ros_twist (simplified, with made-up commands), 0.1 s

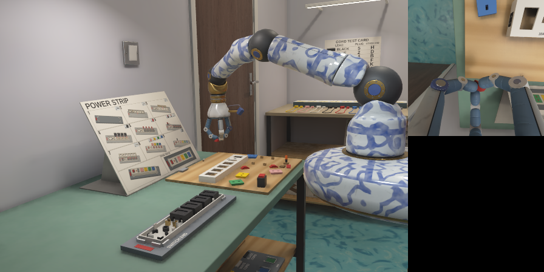R 624 -229 66, 0 0 -100, 46 89 0, 8, tips 0 -6 131, 14 6 132, -14 6 132. Base. Camera 10 1022 348, 47 -86 -19, -88 -47 -4

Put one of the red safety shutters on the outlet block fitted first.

twist: {linear: {x: -0.074, y: 0.206, z: 0.010}, angular: {x: 0.03, y: 0.10, z: -0.14}}
gripper: {position: 0.000}
thumb: {thumb_x: 0.000, thumb_y: 0.000, thumb_z: 0.000}
index: {index_x: 0.000, index_y: 0.000, index_z: 0.000}
middle: {middle_x: 0.000, middle_y: 0.000, middle_z: 0.000}
cmd_vel: {linear: {x: 0.000, y: 0.000}, angular: {z: 0.00}}
